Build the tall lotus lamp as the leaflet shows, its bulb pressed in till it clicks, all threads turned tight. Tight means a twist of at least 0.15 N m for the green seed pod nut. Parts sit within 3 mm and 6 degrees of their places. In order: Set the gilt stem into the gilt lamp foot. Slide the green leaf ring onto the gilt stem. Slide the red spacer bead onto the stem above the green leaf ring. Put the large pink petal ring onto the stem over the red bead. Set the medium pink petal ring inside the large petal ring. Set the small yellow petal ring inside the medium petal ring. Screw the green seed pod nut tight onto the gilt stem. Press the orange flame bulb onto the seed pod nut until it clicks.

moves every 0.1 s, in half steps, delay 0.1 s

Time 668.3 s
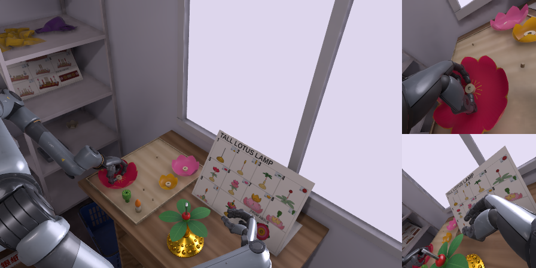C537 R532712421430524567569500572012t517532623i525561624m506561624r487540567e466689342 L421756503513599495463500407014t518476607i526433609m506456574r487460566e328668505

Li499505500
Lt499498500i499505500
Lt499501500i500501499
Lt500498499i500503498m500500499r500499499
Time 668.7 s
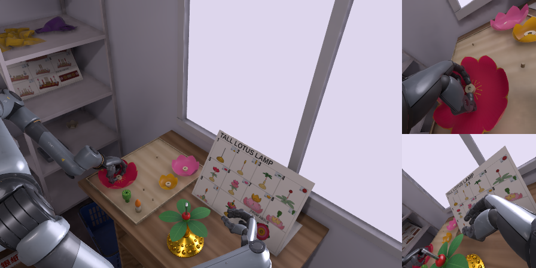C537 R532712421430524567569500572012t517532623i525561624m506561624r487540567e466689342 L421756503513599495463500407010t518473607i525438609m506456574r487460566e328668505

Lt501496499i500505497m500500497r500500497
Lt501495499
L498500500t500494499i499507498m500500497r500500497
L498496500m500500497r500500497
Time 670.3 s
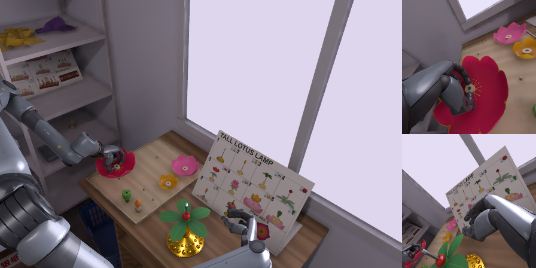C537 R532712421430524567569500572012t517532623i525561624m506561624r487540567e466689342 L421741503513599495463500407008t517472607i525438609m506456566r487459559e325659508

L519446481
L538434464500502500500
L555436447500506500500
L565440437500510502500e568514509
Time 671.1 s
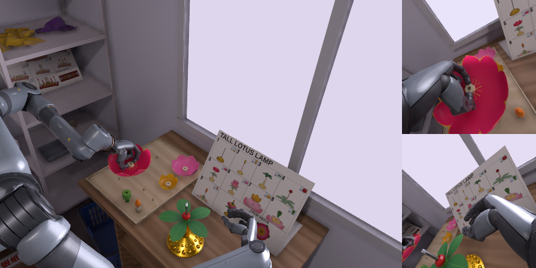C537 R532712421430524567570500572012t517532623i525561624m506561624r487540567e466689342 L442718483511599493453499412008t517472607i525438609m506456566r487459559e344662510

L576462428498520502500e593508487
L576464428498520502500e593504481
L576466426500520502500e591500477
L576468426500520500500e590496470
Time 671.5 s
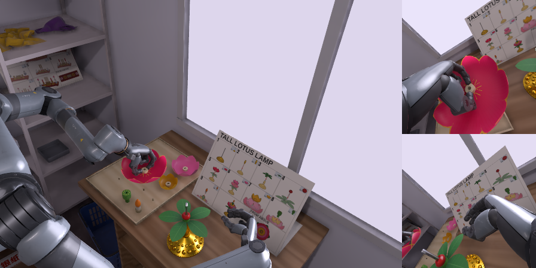C537 R532712421430524567570500572012t517532623i525561624m506561624r487540567e466689342 L458710467508599491440497420008t518472607i525438609m506456567r487459559e364664507

L578470426498520500500e588492464
L578470426498518500500t500498499i499505498m500500499r500499500e586490458
L576474428500518500500t500497499m500499498r500499499e582488454
L578478426500516500500t501496499i500506498r500499498e579486448
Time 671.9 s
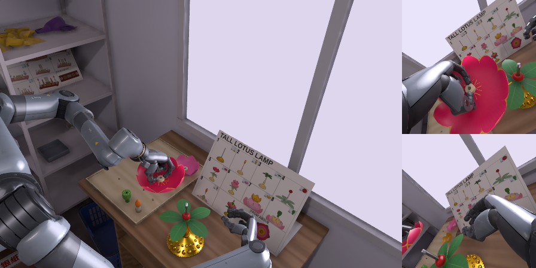C537 R532712421430524567570500572012t517532623i525561624m506561624r487540567e466689342 L475704451505599490429496430008t518472607i525438609m506456566r487458559e383662499

L578482426498514500500i499507497m500499498e575484442
L576488428498512500500t501495498e569484437
L567500435
L546512454500502500500
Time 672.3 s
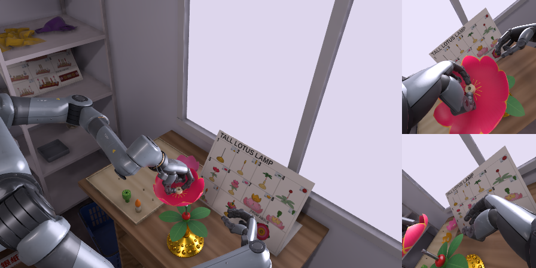C537 R532712421430524567570500572012t517532623i525561624m506561624r487540567e466689342 L492701435503599489422495437009t517472608i525439609m506455564r486458557e400658487

L525522475t502495498
L510516491
Lt502497499i500505498
L500500502498500498500t502499499i500503499
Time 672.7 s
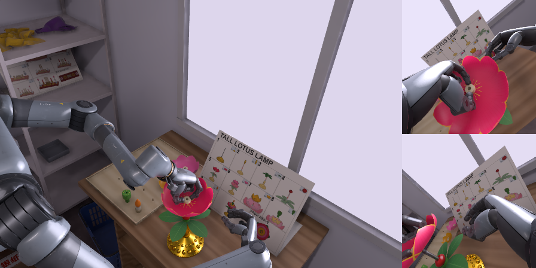C537 R532712421430524567570500572012t517532623i525561624m506561624r487540567e466689342 L497704429503599489422495437008t517472607i525439609m506455564r486458557e406659478

Lt501499499m500501501r500500501
Lm500501502
Lr500501502
L498506502502500500500
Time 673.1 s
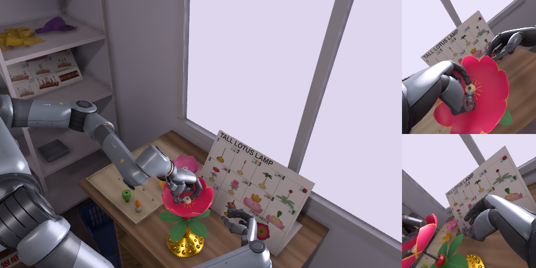C537 R532712421430524567569500572012t517532623i525561624m506561624r487540567e466689342 L497704430503599488422495438008t518472607i525438609m506456565r487458558e406659479

L496510504
L498510504
L500508502
L500510500
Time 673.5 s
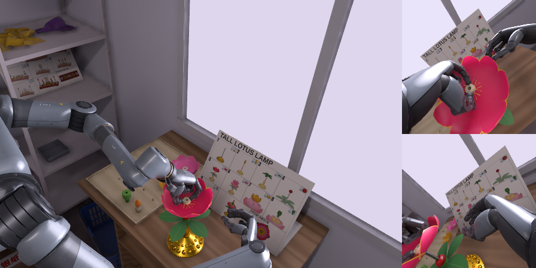C537 R532712421430524567569500572012t517532623i525561624m506561624r487540567e466689342 L497706430503599489422496438008t518472607i525438609m506456566r487458559e405660479

L500510500
hold
L498502500
hold
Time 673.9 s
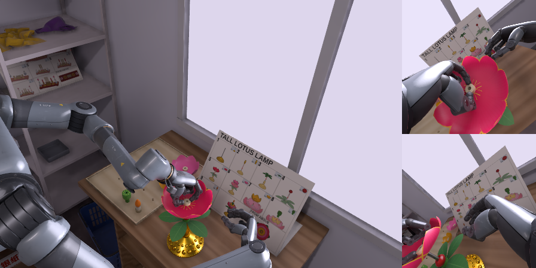C537 R532712421430524567569500572012t517532623i525561624m506561624r487540567e466689342 L497708430503599489422496438008t518472607i525438609m506456566r487458559e405660479

hold
L500514500
L500528500
L500542500
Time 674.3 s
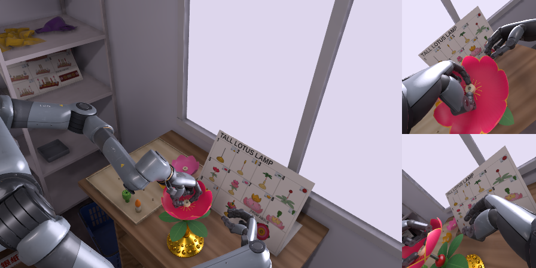C537 R532712421430524567569500572012t517532623i525561624m506561624r487540567e466689342 L497710430503599489422496438008t518472607i525438609m506456566r487458559e405661478

L500546500500500498500e496512496
L500540500
L500528502m500500501
Lt500499500i500501500
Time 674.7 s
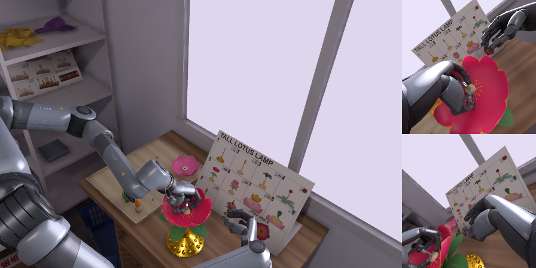C537 R532712421430524567570500572012t517532623i525561624m506561624r487540567e466689342 L497719430504599489422496438008t518472607i525438609m506456566r487458559e404664477

Lt500501500i500499500m500500499
Lt500502500i500499500m500500499
L500498500t500502500i500498500
Lt500503500i500497500
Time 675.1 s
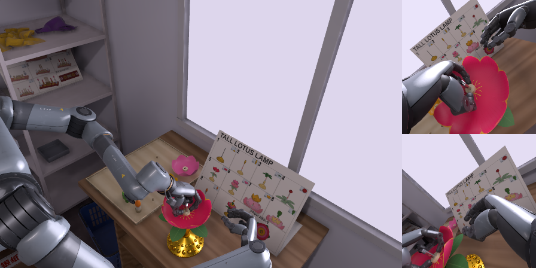C537 R532712421430524567569500572012t517532623i525561624m506561624r487540567e466689342 L497720430504599489422496438011t518474608i525437610m506456565r487458559e404664477

Lt500505500i501493500m500500502r500500501
Lt500503500m500501505r500501504
Lt500501500m500500506r500501505
Li500499499m500500506r500501505
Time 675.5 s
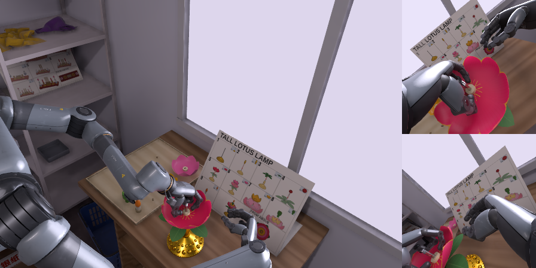C537 R532712421430524567569500572012t517532623i525561624m506561624r487540567e466689342 L497719430504599489422496438018t518478608i526430610m506457569r487459561e404664477

L500494500m500500504r500500504
L500476500m500500503
L498456502i500501500m500500502r500500502
L498434504t500499500
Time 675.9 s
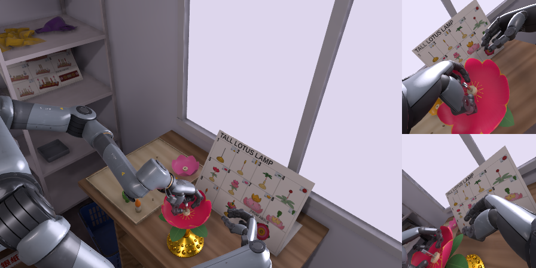C537 R532712421430524567569500572012t517532623i525561624m506561624r487540567e466689342 L497716430504599489422496438017t518477608i526430609m506456574r487459566e404664477

L499426518e501468520
L495442554e486470539
L494468586500502502500
L493492600500506500500
